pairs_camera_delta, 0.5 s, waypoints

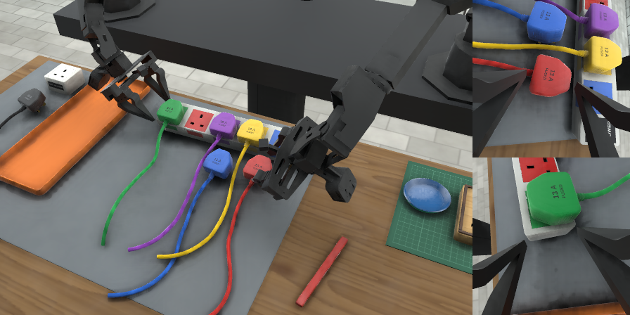R -171 -108 959, 56 74 36, -41 64 -65, 66. L 54 18 811, -43 21 88, 47 -77 42, 63. Camera 1384, -2 -72 -70

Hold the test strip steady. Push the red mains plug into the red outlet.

R: position x=+18 y=+7 z=+5 rotation rx=+0.4 ry=-1.0 rz=-0.8 grip=-58 | L: rotation rx=+0.0 ry=+0.0 rz=-0.1 grip=-27
